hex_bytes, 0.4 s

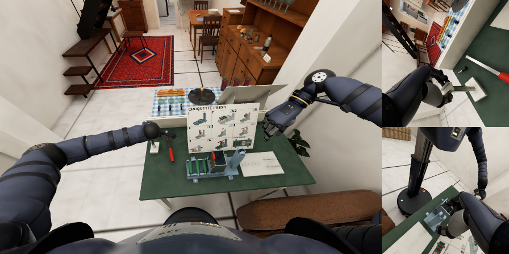R 321 414 282, 2 99 -13, -91 -4 -42, 31, tips 15 15 124, 15 79 126, 6 43 74, -10 40 66, -21 39 59. L -233 601 412, -42 91 -1, 3 0 -100, 23, tips 15 -27 125, 24 -65 125, 7 -65 126, -10 -40 66, -21 -39 60. Base. Head -1 52. Camera 1525, 0 78 62, 100 0 0

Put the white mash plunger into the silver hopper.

800800800800800800AB9800800800800800800800800800800800800800800800800800800800800800F3C81973A7BD7EA8517E17FA85F7D48018047D98088007E8800800800800800
